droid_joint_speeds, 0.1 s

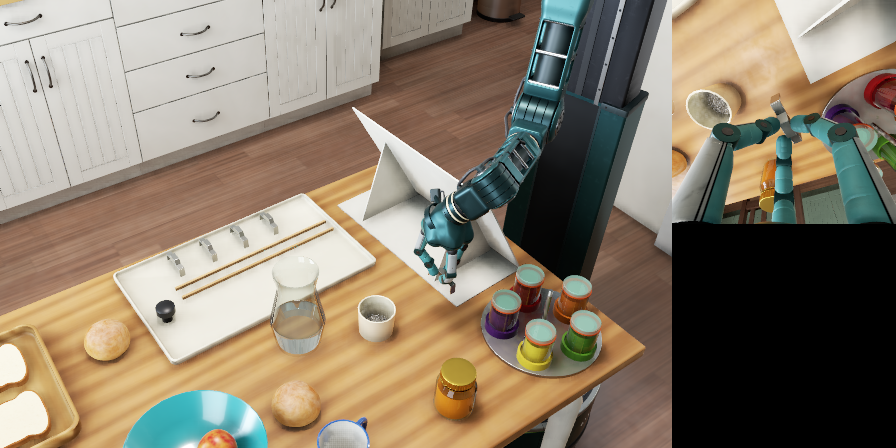R joints -14 8 91 -40 -93 -101, 442 14 136, 0 -1 -100, -35 94 -1, 14, tips 0 -14 152, 15 9 152, -13 8 151. Torso joints 807. Base. Camera 1369 557 1155, -57 -50 -65, -66 75 0

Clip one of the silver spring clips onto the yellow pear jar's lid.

[-0.58, 0.32, -0.37, -0.03, -0.33, 0.47, 1.00, 0.000, 0.000, 0.000, 0.000, 0.000, 0.000, 0.000, 0.000, 0.000, 0.000, 0.000, 0.000, 0.00]
